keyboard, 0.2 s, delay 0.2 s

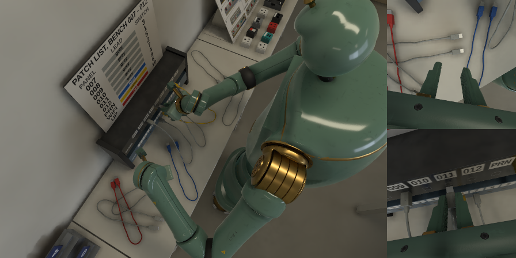R -130 822 466, -63 71 32, 46 0 89, 14. L -143 823 183, -7 97 23, 96 1 29, 33. Base. Camera 998, -2 91 41, 100 2 0

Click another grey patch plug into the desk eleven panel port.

R> a4 f1 w2 x14
